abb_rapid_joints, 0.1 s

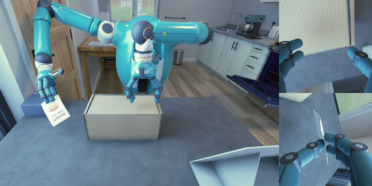R joints 49 117 -83 118 68 22 45, 430 -450 145, 82 35 -46, 54 -20 81, 0, tips 0 -8 145, 12 5 147, -12 7 147. L joints 108 19 -73 64 91 -95 -40, 511 -65 194, 6 7 -100, 29 95 8, 77, tips 0 47 146, 12 -46 146, -12 -47 147. Torso joints 474. Base. Camera 988 -137 498, -86 10 -50, 9 100 4
T_ROB_R: MoveAbsJ [49.4,117.2,-83.2,117.7,68.0,22.3,45.3], vmax, fine, tool0;
T_ROB_R: g_MoveTo 0.0;
T_ROB_R: Set_thumb [0.0,-7.8,145.3];
T_ROB_R: Set_index [11.5,5.3,147.2];
T_ROB_R: Set_middle [-11.5,7.0,146.7];
T_ROB_L: MoveAbsJ [107.8,18.6,-73.4,63.5,91.3,-94.9,-39.8], vmax, fine, tool0;
T_ROB_L: g_MoveTo 76.5;
T_ROB_L: Set_thumb [0.0,47.3,145.6];
T_ROB_L: Set_index [11.5,-46.0,146.3];
T_ROB_L: Set_middle [-11.5,-46.6,147.1];
Set_torso [473.5];
Set_base [0.0,0.0,0.0];

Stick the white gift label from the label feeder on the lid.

T_ROB_R: MoveAbsJ [53.7,114.7,-74.3,119.5,67.8,5.7,51.6], vmax, fine, tool0;
T_ROB_R: Set_thumb [0.0,-4.2,143.9];
T_ROB_R: Set_index [11.5,1.7,145.0];
T_ROB_R: Set_middle [-11.5,4.0,145.3];
T_ROB_L: g_MoveTo 76.2;
T_ROB_L: Set_thumb [0.0,47.1,145.6];
T_ROB_L: Set_index [11.5,-46.1,146.4];
T_ROB_L: Set_middle [-11.5,-46.3,147.3];
Set_base [0.0,0.1,0.0];
